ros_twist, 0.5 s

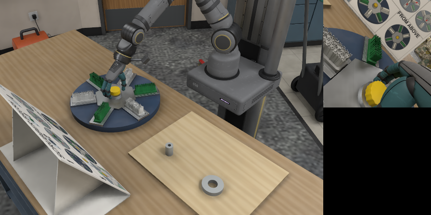R 524 -128 47, -4 -2 -100, 100 -2 -4, 51, tips 13 8 104, 18 71 105, 4 71 106. Base. Camera 1036 654 726, -53 -56 -63, -73 69 0

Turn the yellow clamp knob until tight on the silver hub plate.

twist: {linear: {x: 0.001, y: -0.002, z: 0.003}, angular: {x: 0.02, y: -0.01, z: 1.93}}
gripper: {position: 0.050}
thumb: {thumb_x: 0.000, thumb_y: 0.000, thumb_z: 0.000}
index: {index_x: 0.000, index_y: 0.000, index_z: 0.000}
middle: {middle_x: 0.000, middle_y: 0.000, middle_z: 0.000}
cmd_vel: {linear: {x: 0.000, y: 0.000}, angular: {z: 0.000}}
